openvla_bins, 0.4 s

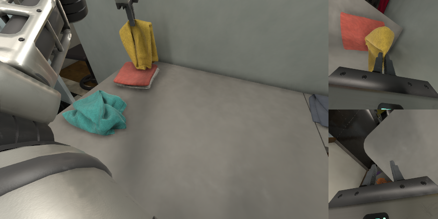R 325 165 158, 0 69 72, -65 -55 53, 38. L -134 -373 579, 5 46 88, 16 -88 45, 7. Base. Head 36 46. Camera 1181, 0 -70 -72

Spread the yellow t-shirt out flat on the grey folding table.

128 128 128 128 128 128 89 142 139 114 123 131 131 17 128 128 128 128 128
